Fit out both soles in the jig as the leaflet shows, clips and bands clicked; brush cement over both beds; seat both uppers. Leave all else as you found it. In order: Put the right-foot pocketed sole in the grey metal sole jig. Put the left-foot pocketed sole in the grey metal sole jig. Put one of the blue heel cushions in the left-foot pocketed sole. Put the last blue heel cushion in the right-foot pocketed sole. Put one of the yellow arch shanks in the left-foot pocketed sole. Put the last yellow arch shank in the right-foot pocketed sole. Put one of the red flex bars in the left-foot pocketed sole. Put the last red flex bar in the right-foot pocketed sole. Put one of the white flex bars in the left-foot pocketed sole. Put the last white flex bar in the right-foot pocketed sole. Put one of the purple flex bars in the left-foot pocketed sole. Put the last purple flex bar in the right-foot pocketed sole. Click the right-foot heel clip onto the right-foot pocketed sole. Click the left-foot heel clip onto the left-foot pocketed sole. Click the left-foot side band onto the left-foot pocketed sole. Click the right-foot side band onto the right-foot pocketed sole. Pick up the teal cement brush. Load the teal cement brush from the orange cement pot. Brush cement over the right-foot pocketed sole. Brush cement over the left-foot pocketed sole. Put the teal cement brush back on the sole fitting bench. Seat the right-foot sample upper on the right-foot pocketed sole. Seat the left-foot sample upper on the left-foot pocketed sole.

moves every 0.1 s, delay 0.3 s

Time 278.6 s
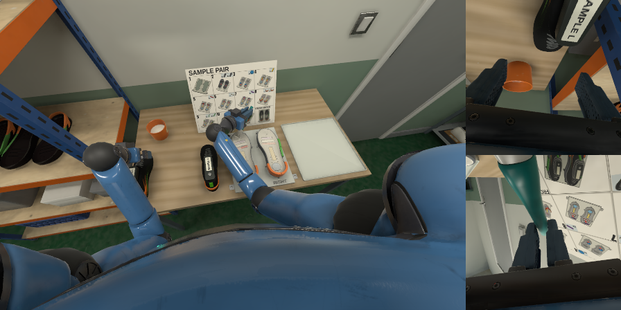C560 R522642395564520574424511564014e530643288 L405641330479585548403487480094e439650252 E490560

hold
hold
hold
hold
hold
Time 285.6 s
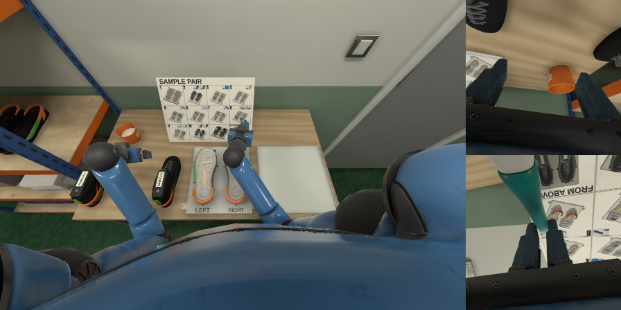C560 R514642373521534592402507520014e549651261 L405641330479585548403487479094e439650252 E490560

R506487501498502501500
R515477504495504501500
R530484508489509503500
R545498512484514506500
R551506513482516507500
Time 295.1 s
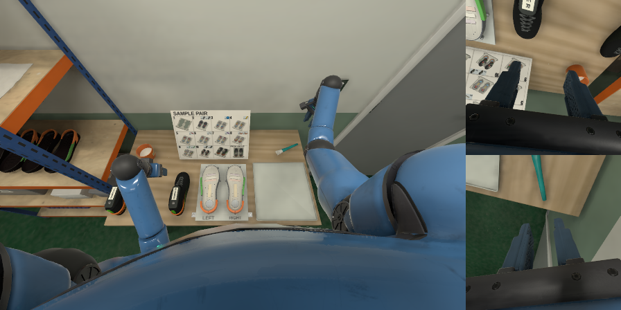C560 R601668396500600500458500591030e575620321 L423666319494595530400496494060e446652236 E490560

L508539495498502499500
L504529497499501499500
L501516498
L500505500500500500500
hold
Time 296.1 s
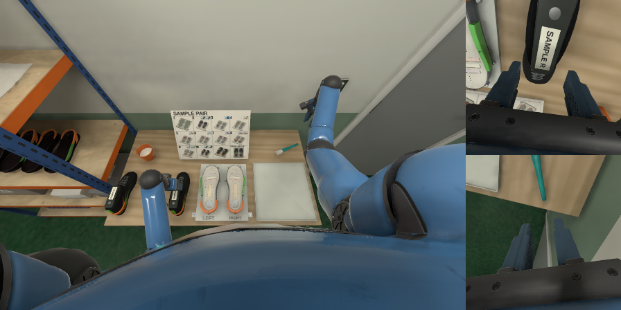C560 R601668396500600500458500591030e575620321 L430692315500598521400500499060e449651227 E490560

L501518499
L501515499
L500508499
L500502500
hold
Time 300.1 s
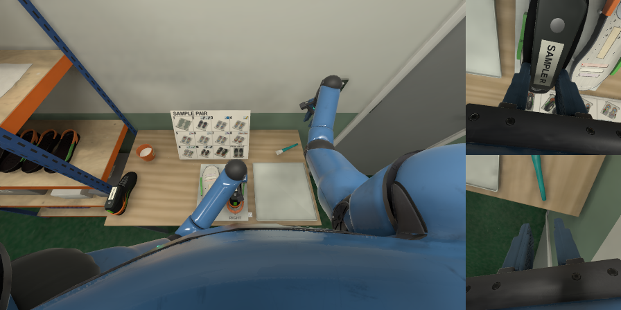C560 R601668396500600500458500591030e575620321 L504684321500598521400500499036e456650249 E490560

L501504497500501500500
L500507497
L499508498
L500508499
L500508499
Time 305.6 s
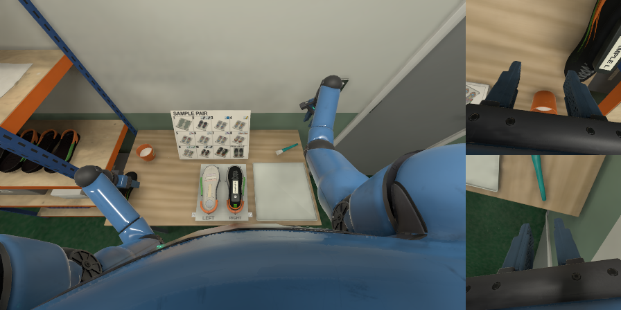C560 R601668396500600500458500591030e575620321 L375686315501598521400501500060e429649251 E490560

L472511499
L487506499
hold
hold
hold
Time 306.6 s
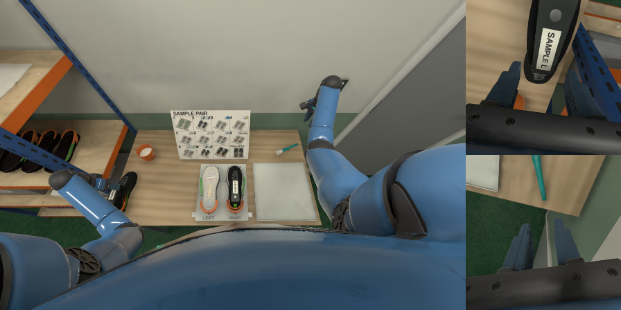C560 R601668396500600500458500591030e575620321 L353695315500598521400500499060e418645256 E490560

hold
hold
L500499499500500500460
L500500500500500500460
L500500500500500500460
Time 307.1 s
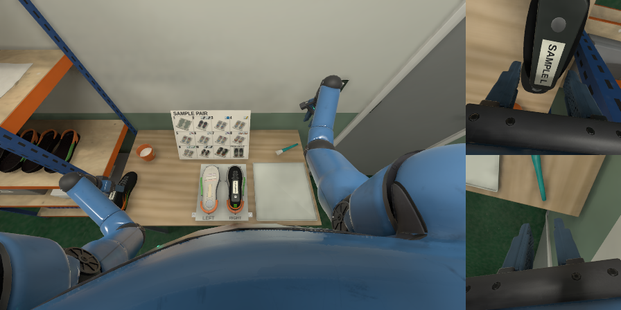C560 R601668396500600500458500591030e575620321 L354700315499598520400499499060e419645256 E490560

hold
L500499500500500500460
L500500500500500500460
L500500500501500500490
L500500500501500500490
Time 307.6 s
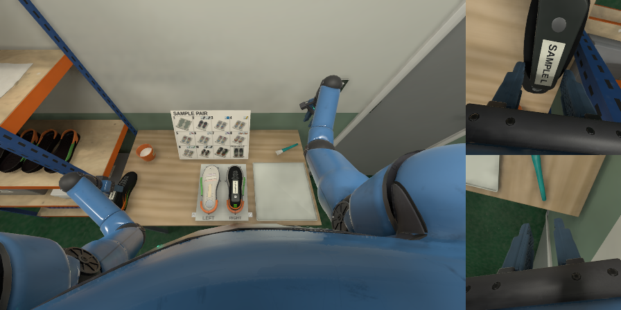C560 R601668396500600500458500591030e575620321 L354700315499598520400499499037e419645256 E490560

L500500500500500500490
hold
hold
hold
hold
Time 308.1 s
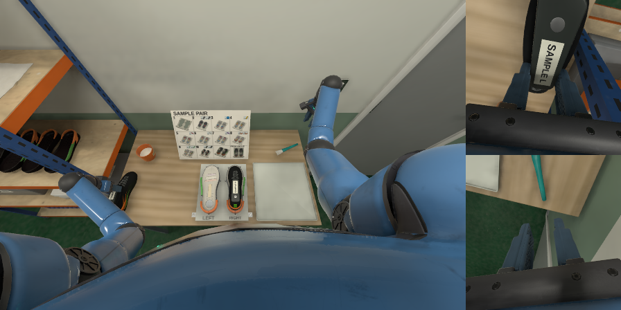C560 R601668396500600500458500591030e575620321 L353700315499598521400500499036e419645256 E490560

L509488500
L519477500
L528475502
L538478501
L543482501
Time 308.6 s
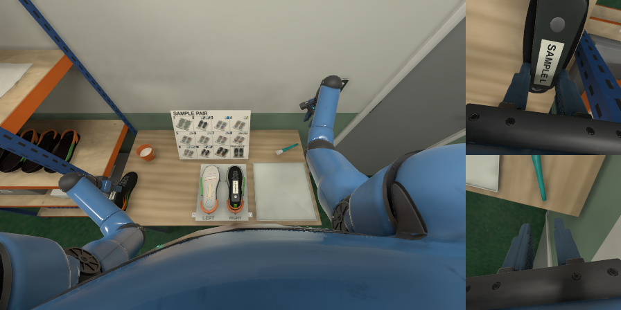C560 R601667396500600500458500591030e576620321 L357698315500598520400500499036e422646255 E490560

L543486501
L543488502
L542489502
L542490502
L544491501
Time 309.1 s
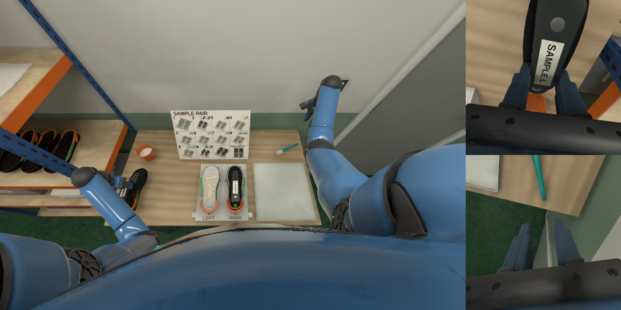C560 R601668396500600500458500591030e575620321 L378689316499598520400499499036e435650248 E490560

L544491501
L544491501
L544491502
L544492502
L543493501
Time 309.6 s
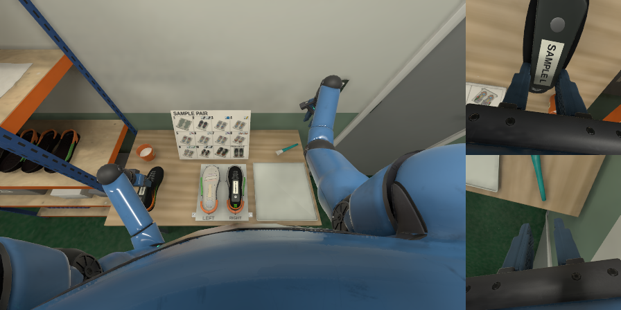C560 R601668396500600500458500591030e575620321 L402685317499598520400499499036e444652240 E490560

L543493501
L544494502
L544494502
L544495502
L544495502
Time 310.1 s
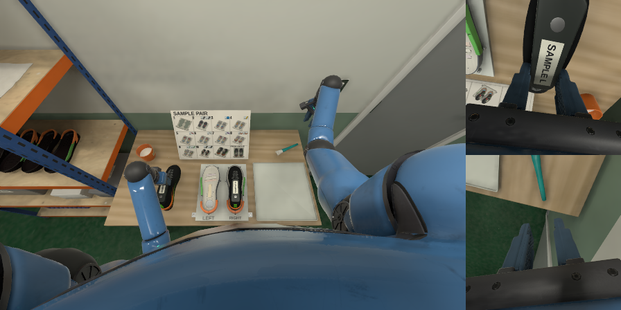C560 R601668396500600500458500591030e575620321 L426682318499598520400499499036e447652233 E490560

L544496502
L544497502
L544498502
L543500502
L538503502
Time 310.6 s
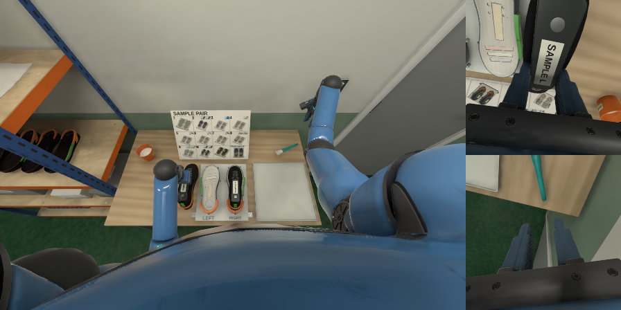C560 R601668396500600500458500591030e575620321 L450681319499598520400499499036e446652233 E490560

L530506501
L517503501
hold
L500497500
hold
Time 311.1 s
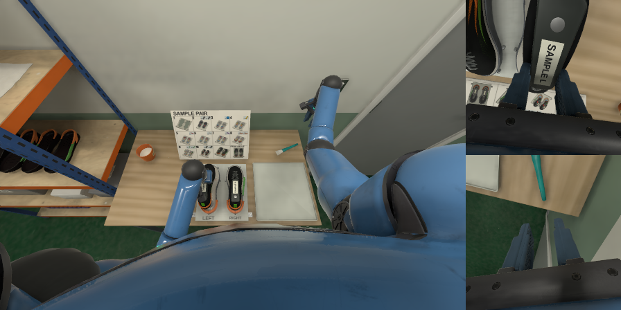C560 R601668396500600500458500591030e575620321 L470684320499598520400499499036e446652236 E490560

hold
L499501500
L499504500501500499500
L499506500
L499508499
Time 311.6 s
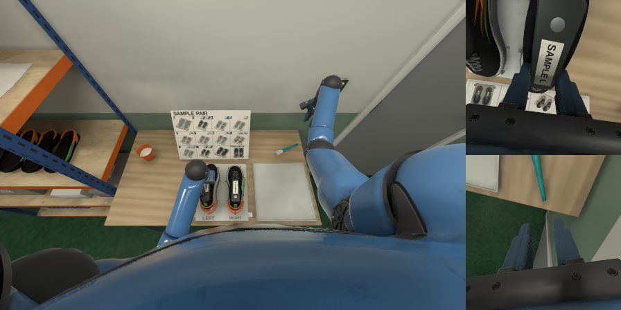C560 R601668396500600500458500591030e575620321 L470684320499598521400500499036e446652236 E490560

L500509499
L500508499
L500508499
L500507499
L500504498
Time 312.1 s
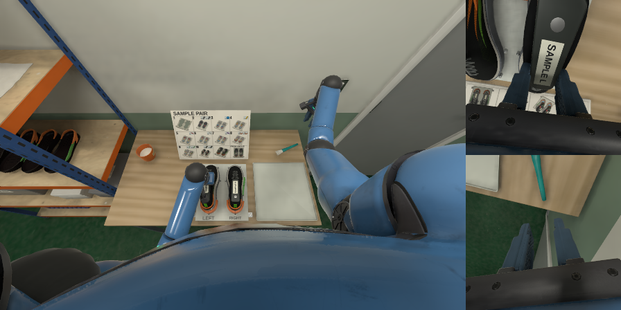C560 R601668396500600500458500591030e575620321 L470690321500598521400501499036e446652234 E490560

hold
hold
hold
L499498500500500500500
hold
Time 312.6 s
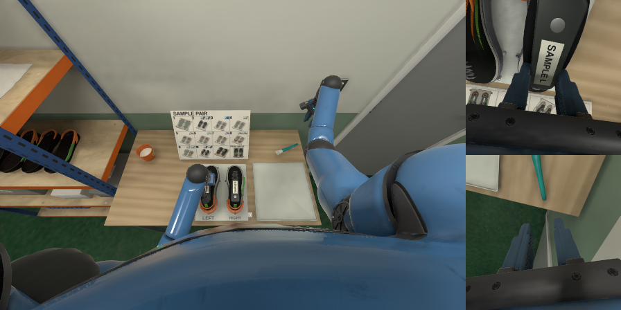C560 R601668396500600500458500591030e575620321 L470692321499598522400500499036e445652234 E490560

hold
hold
L500498499500500500500
hold
hold
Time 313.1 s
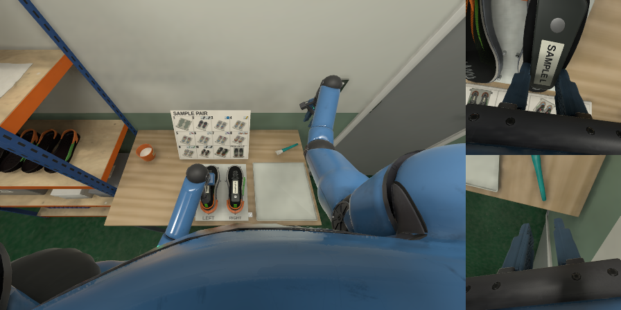C560 R601668396500600500458500591030e575620321 L470691321500598522400500499036e446652234 E490560

hold
hold
hold
hold
hold
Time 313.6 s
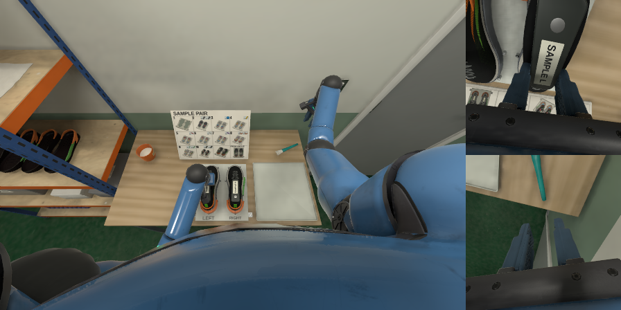C560 R601668396500600500458500591030e575620321 L470691321500598522400500499036e446652234 E490560

hold
L500499499500500500519
hold
hold
hold
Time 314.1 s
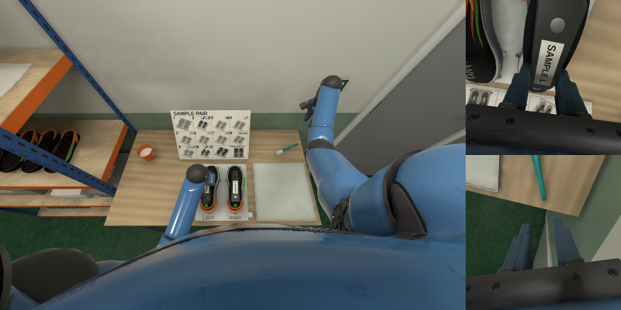C560 R601668396500600500458500591030e575620321 L470691321500598522400500499036e446652234 E490560

hold
hold
L497497499
L491488498
L480481496499500500500
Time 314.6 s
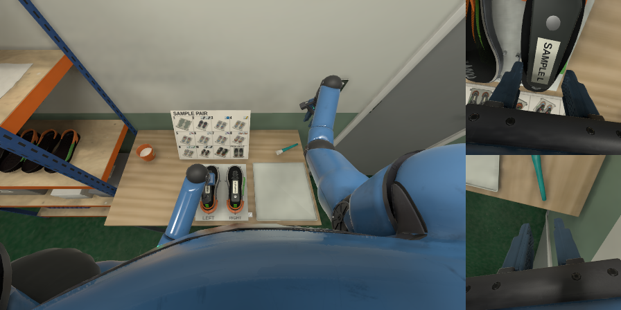C560 R601668396500600500458500591030e575620321 L470691321500598522400500499055e446652234 E490560

L463483493
L452488491
L448491491
L447492491
L447493491
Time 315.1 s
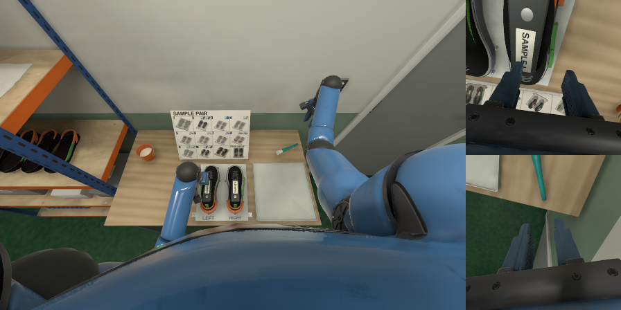C560 R601668396500600500458500591030e575620321 L458684318500598521400501499055e445651230 E490560

L451494492
L458497494
L469499495
L485500497
hold
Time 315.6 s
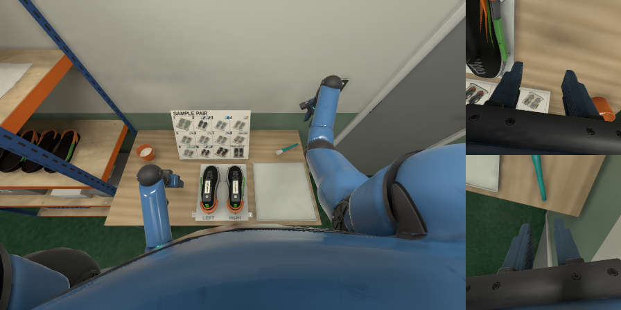C560 R601668396500600500458500591030e575620321 L430680314501598521400501499055e448651229 E490560

hold
hold
hold
hold
hold
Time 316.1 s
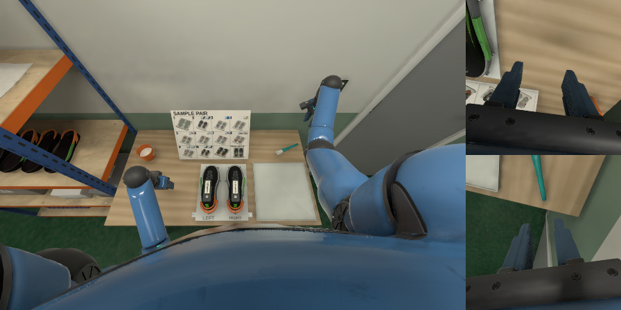C560 R601668396500600500458500591030e575620321 L424680313500598521400500499055e448651230 E490560

hold
L500499500
hold
hold
hold
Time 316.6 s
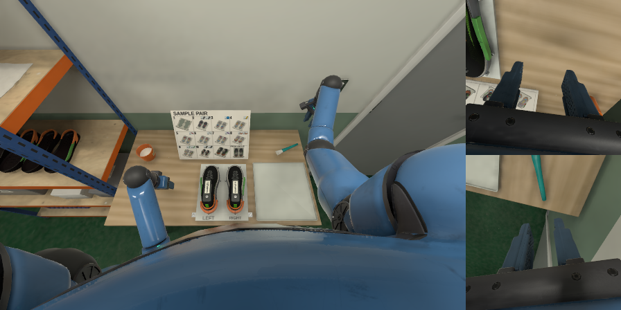C560 R601668396500600500458500591030e575620321 L424680313500598521400500499055e448651230 E490560

hold
hold
hold
hold
hold
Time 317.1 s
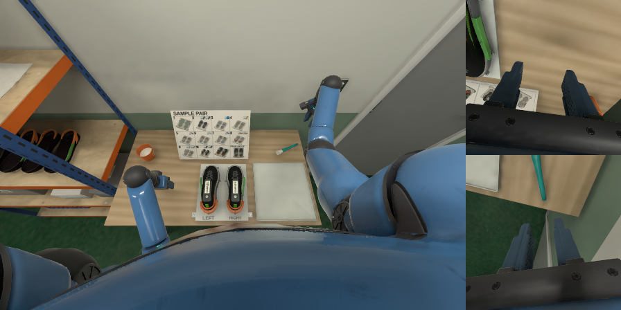C560 R601668396500600500458500591030e575620321 L424680313500598521400500499055e448651230 E490560

hold
hold
hold
hold
hold
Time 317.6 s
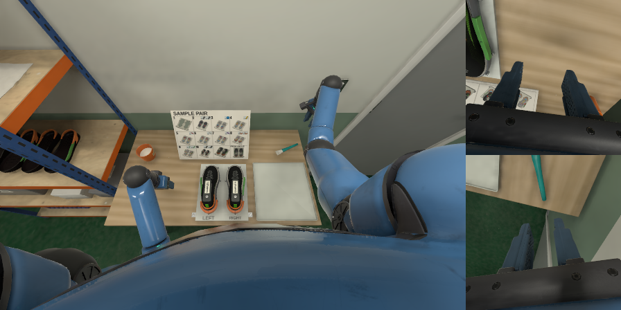C560 R601668396500600500458500591030e575620321 L424680313500598521400500499055e448651230 E490560

hold
hold
hold
hold
hold
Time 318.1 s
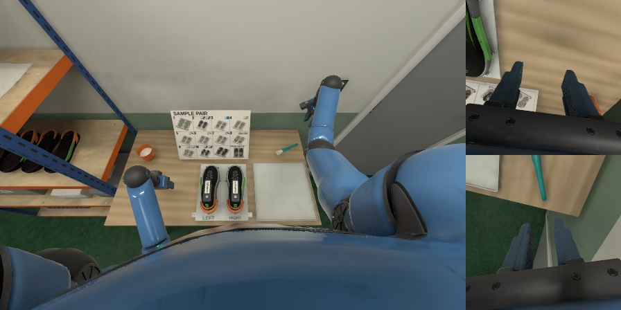C560 R601668396500600500458500591030e575620321 L424680313500598521400500499055e448651230 E490560

hold
hold
hold
hold
hold
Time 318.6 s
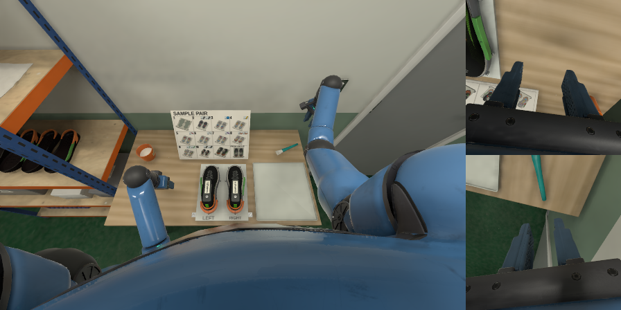C560 R601668396500600500458500591030e575620321 L424680313500598521400500499055e448651230 E490560

hold
hold
hold
hold
hold
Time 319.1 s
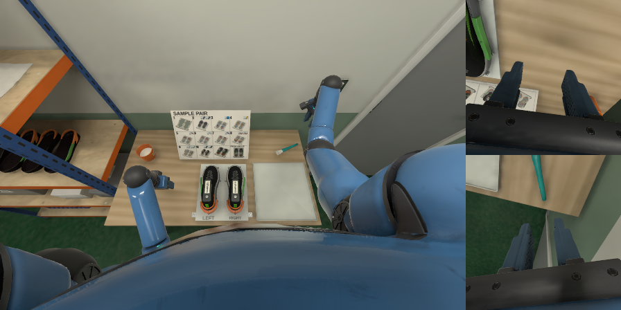C560 R601668396500600500458500591030e575620321 L424680313500598521400500499055e448651230 E490560

hold
hold
hold
hold
hold
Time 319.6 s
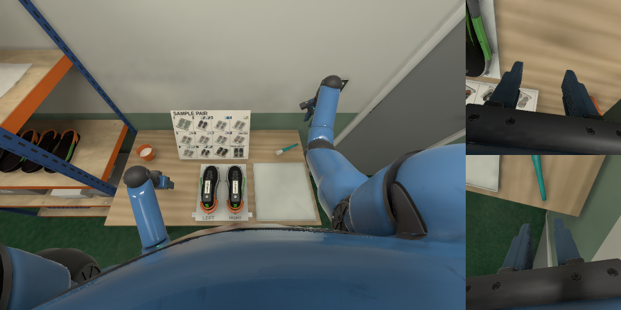C560 R601668396500600500458500591030e575620321 L424680313500598521400500499055e448651230 E490560

hold
hold
hold
hold
hold
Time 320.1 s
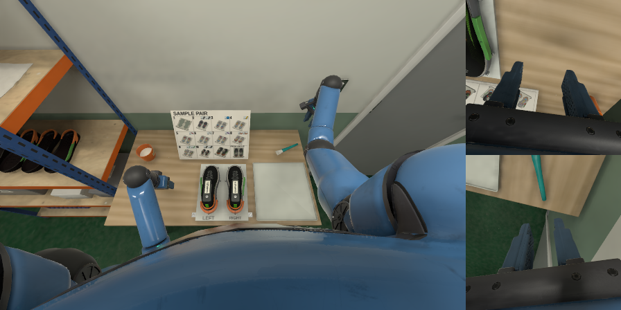C560 R601668396500600500458500591030e575620321 L424680313500598521400500499055e448651230 E490560

hold
hold
hold
hold
hold
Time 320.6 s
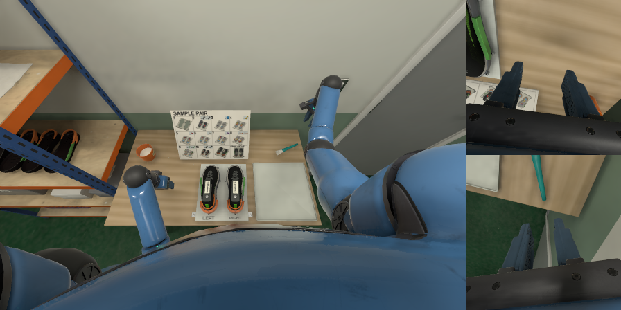C560 R601668396500600500458500591030e575620321 L424680313500598521400500499055e448651230 E490560

hold
hold
hold
hold
hold
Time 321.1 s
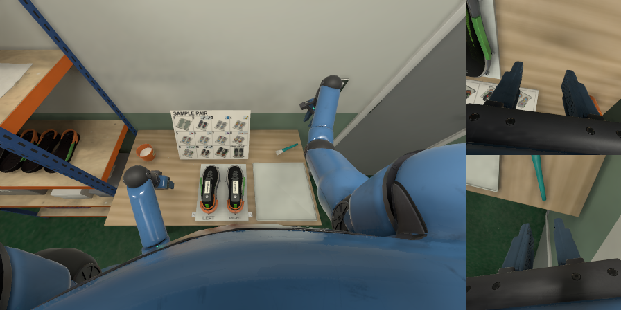C560 R601668396500600500458500591030e575620321 L424680313500598521400500499055e448651230 E490560

hold
hold
hold
hold
hold
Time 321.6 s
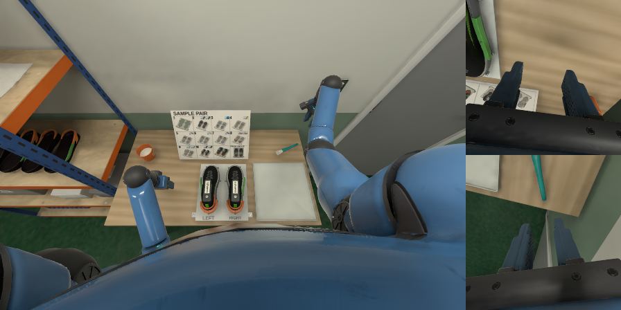C560 R601668396500600500458500591030e575620321 L424680313500598521400500499055e448651230 E490560

hold
hold
hold
hold
hold
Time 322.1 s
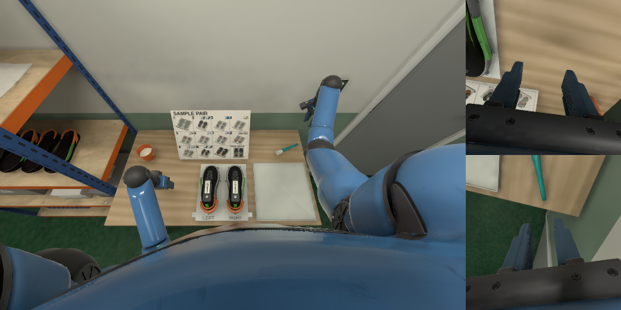C560 R601668396500600500458500591030e575620321 L424680313500598521400500499055e448651230 E490560

hold
hold
hold
hold
hold
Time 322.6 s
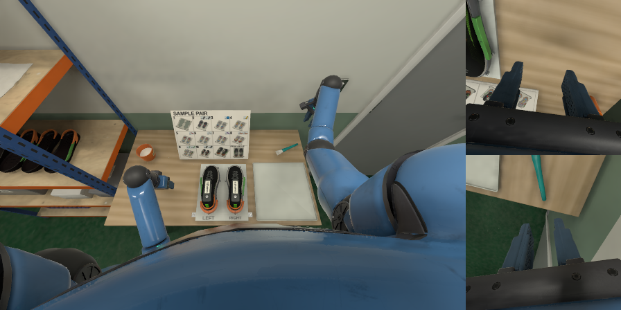C560 R601668396500600500458500591030e575620321 L424680313500598521400500499055e448651230 E490560

hold
hold
hold
hold
hold
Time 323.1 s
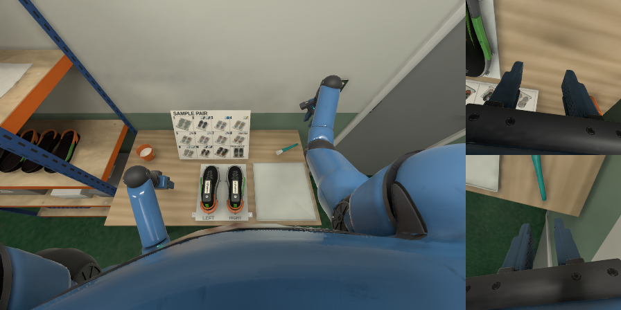C560 R601668396500600500458500591030e575620321 L424680313500598521400500499055e448651230 E490560

hold
hold
hold
hold
hold
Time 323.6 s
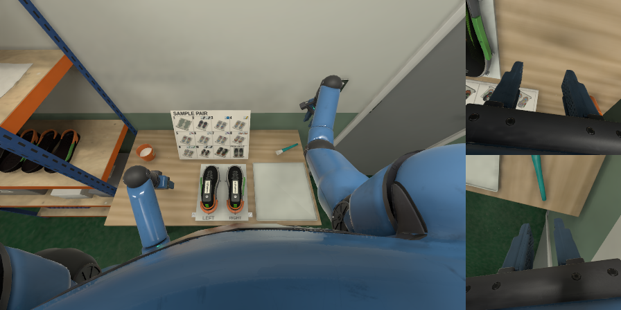C560 R601668396500600500458500591030e575620321 L424680313500598521400500499055e448651230 E490560

hold
hold
hold
hold
hold
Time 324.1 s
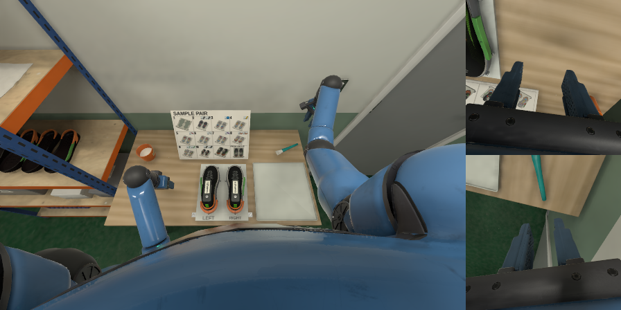C560 R601668396500600500458500591030e575620321 L424680313500598521400500499055e448651230 E490560

hold
hold
hold
hold
hold
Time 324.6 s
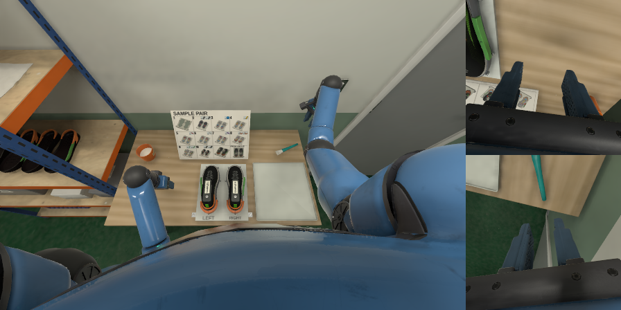C560 R601668396500600500458500591030e575620321 L424680313500598521400500499055e448651230 E490560

hold
hold
hold
hold
hold
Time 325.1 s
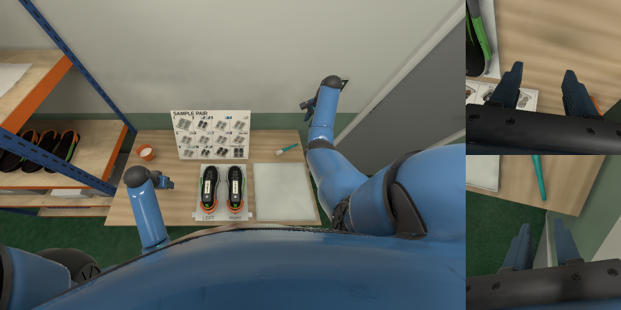C560 R601668396500600500458500591030e575620321 L424680313500598521400500499055e448651230 E490560

hold
hold
hold
hold
hold
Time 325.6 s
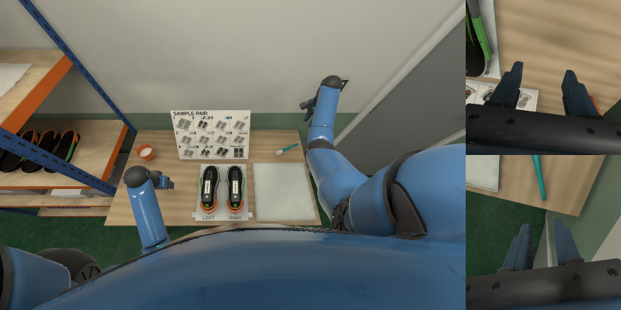C560 R601668396500600500458500591030e575620321 L424680313500598521400500499055e448651230 E490560

hold
hold
hold
hold
hold
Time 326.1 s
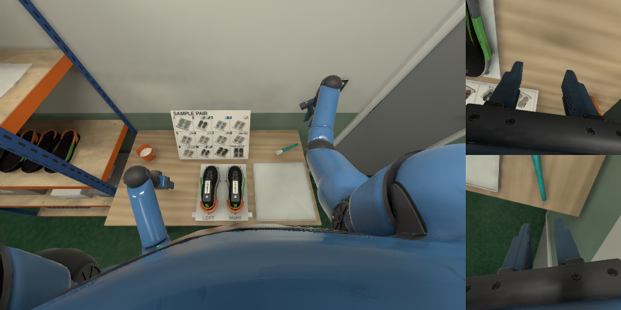C560 R601668396500600500458500591030e575620321 L424680313500598521400500499055e448651230 E490560

hold
hold
hold
hold
hold
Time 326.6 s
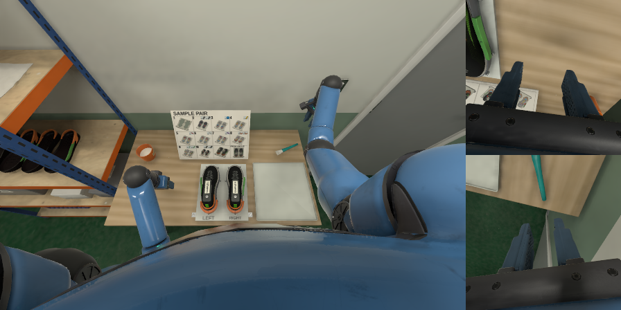C560 R601668396500600500458500591030e575620321 L424680313500598521400500499055e448651230 E490560

hold
hold
hold
hold
hold
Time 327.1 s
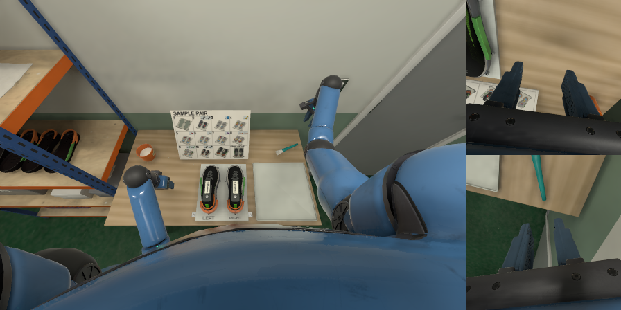C560 R601668396500600500458500591030e575620321 L424680313500598521400500499055e448651230 E490560

hold
hold
hold
hold
hold
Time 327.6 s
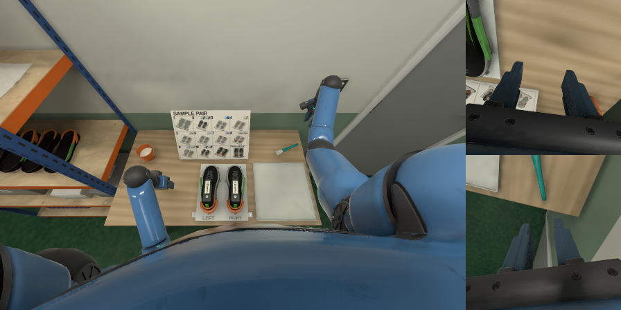C560 R601668396500600500458500591030e575620321 L424680313500598521400500499055e448651230 E490560

hold
hold
hold
hold
hold
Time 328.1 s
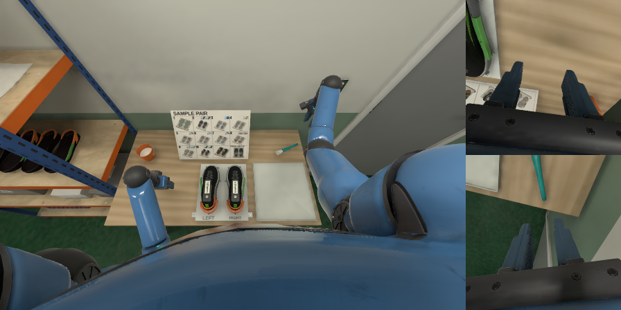C560 R601668396500600500458500591030e575620321 L424680313500598521400500499055e448651230 E490560

hold
hold
hold
hold
hold
